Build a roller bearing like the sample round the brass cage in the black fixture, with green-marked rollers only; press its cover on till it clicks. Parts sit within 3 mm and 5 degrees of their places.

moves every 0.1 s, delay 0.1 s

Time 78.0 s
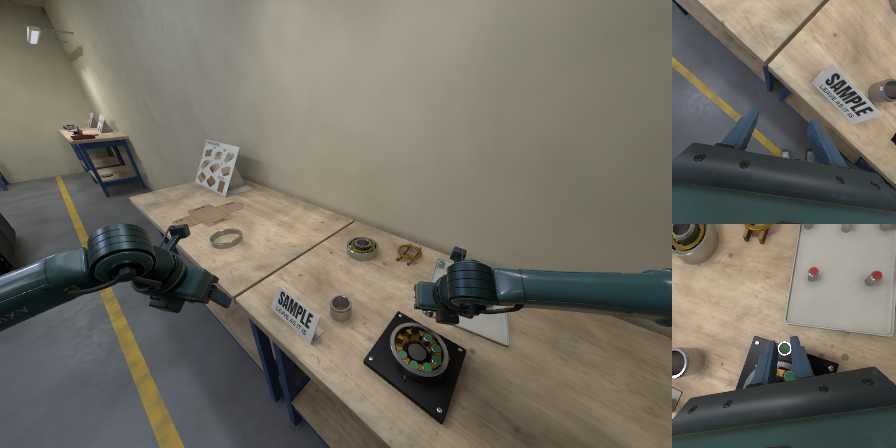C530 R550610338509585553598500482019e612546281 L428595333507590543599500484068e367559261 E499529

R482508477
R490507487
Re496498504
R499501499
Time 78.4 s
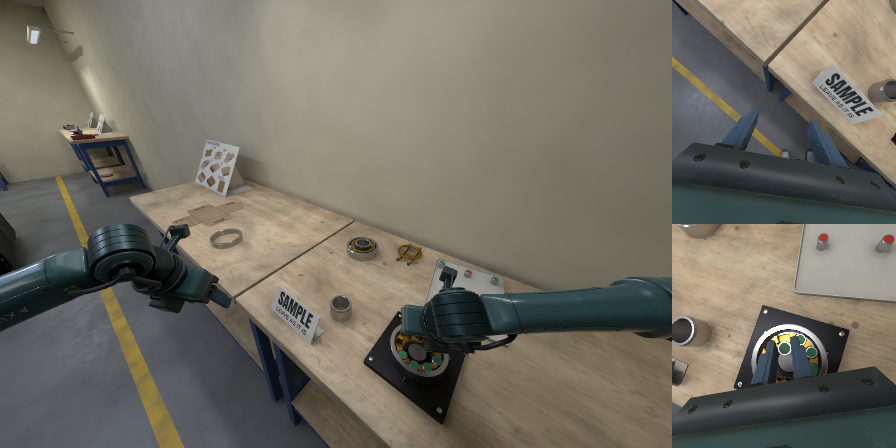C530 R541613328509585552598500482019e608549286 L428595333507590543599500484068e367559261 E499529

hold
hold
R501501507
R502502514
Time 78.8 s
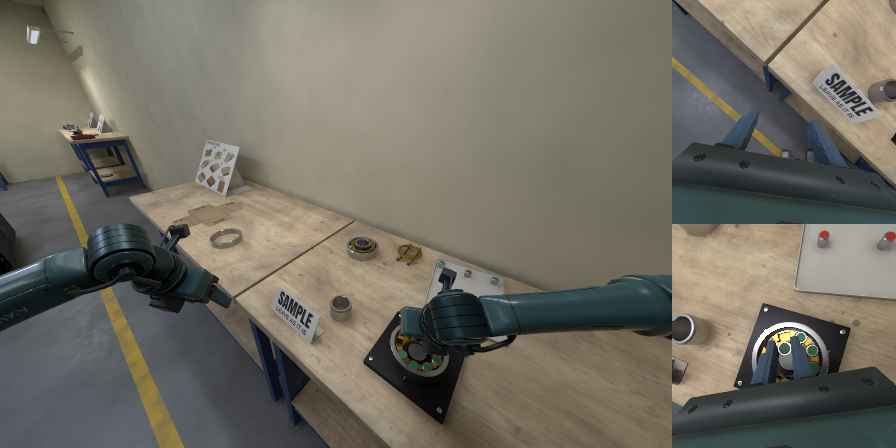C530 R541613328509585552598500482019e607547286 L428595333507590543599500484068e367559261 E499529

R502504514
R501506510
R501508505
R501509501
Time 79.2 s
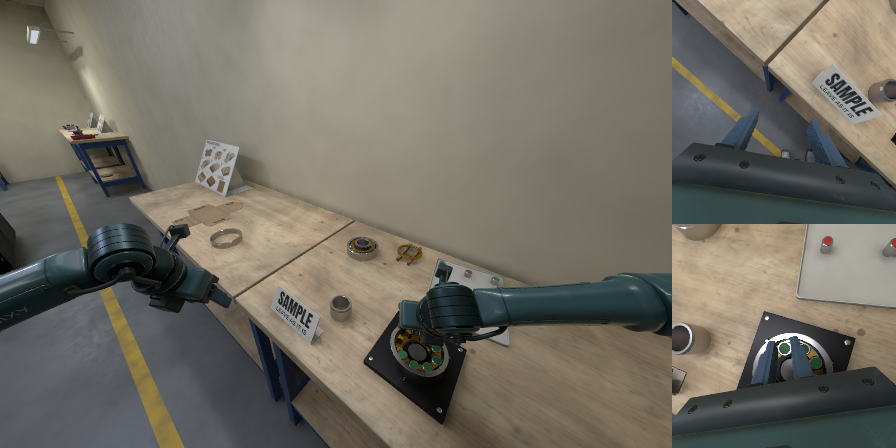C530 R542615333509585552598500483019e607548287 L428595333507590543599500484068e367559261 E499529

R500510500
R500509500
R500505500
hold
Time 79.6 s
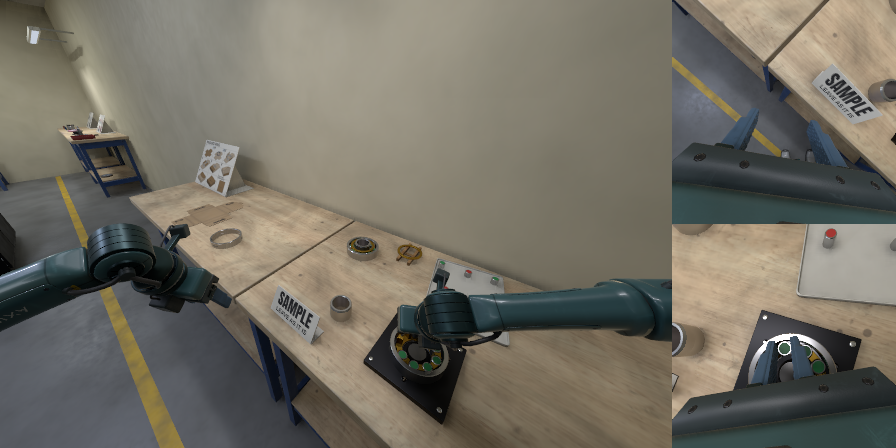C530 R542619333509585552598500483019e606550287 L428595333507590543599500484068e367559261 E499529

R500500500
hold
R500500500500500500510
R500500500500500500505
R500499500
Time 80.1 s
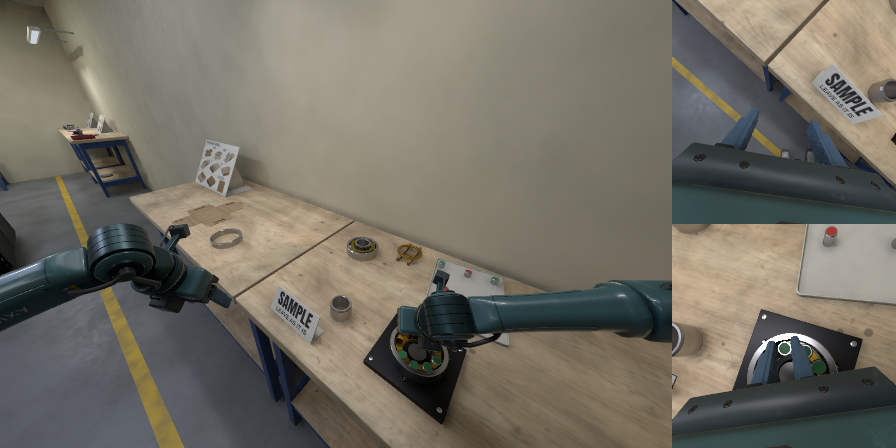C530 R542619333509585552598500483027e606551287 L428595333507590543599500484068e367559261 E499529

R501491501
R505482503
R519482511
R534487520e519489479
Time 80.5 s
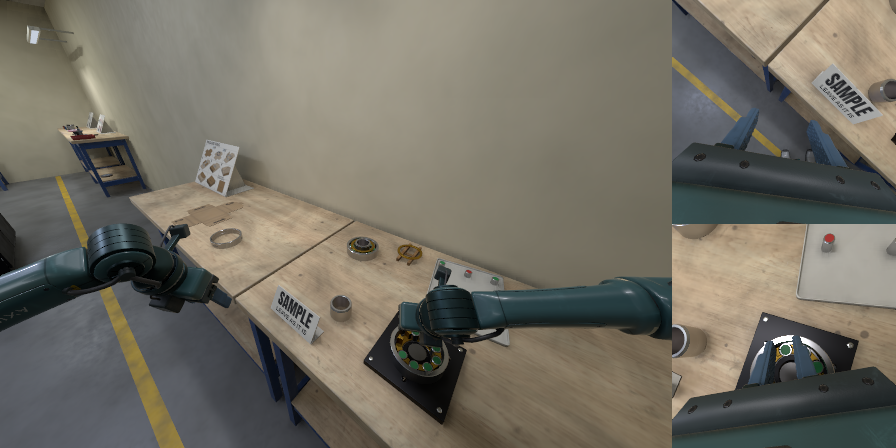C530 R543615334509585552598500483024e607549286 L428595333507590543599500484068e367559261 E499529

R543493527e521492476
R545496528e517495475
R545499527e515499479
R546499528501500499500e512500482
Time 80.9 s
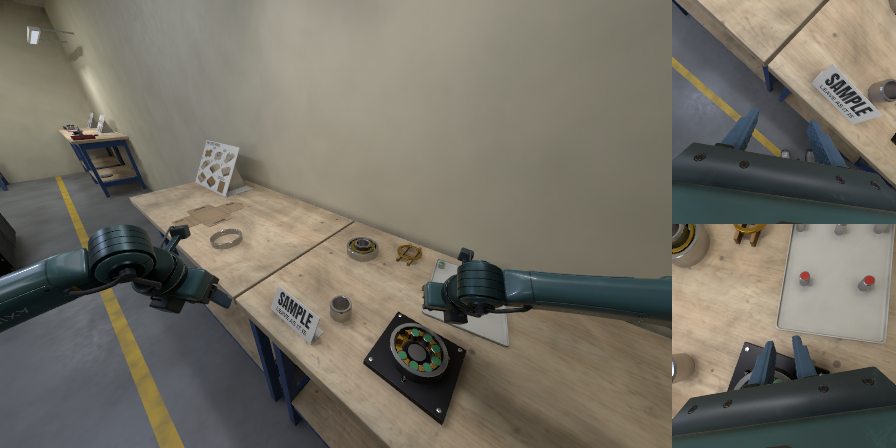C530 R559612344509585552598500483024e615546276 L428596333507590543599500484068e367559261 E499529

R547500529e508499486
R546501528e506500490
R546500528e504499492
R546500528e501499498
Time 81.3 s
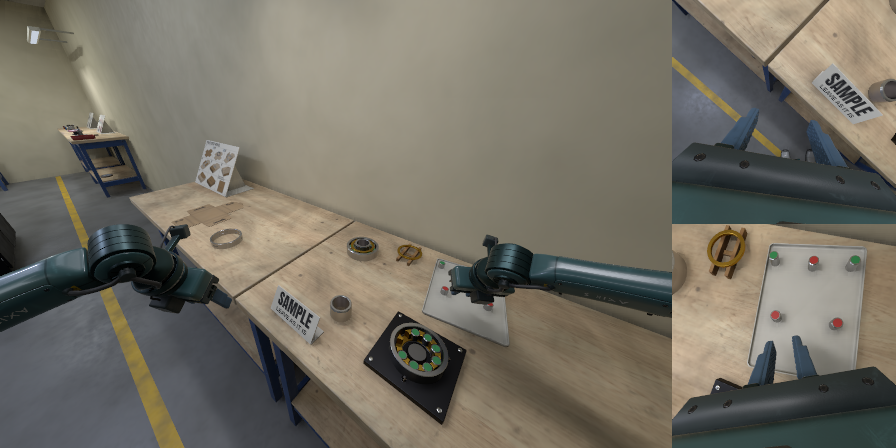C530 R581612357510584553598500483024e619546270 L428595333507590543599500484068e367559261 E499529

R546500528501500500500
R546500528
R545501528
R545503528
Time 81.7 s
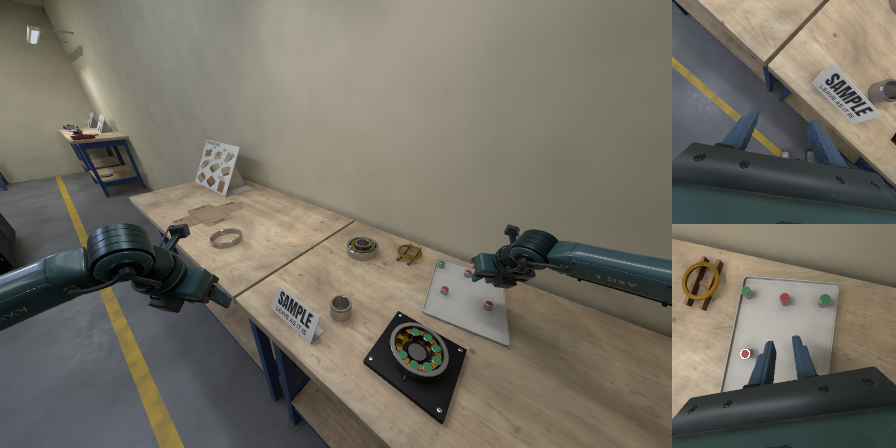C530 R599612367509584553598500483024e619546270 L428595333507590543599500484068e367559261 E499529

R543508526
R538513524
R525517516
R512518508
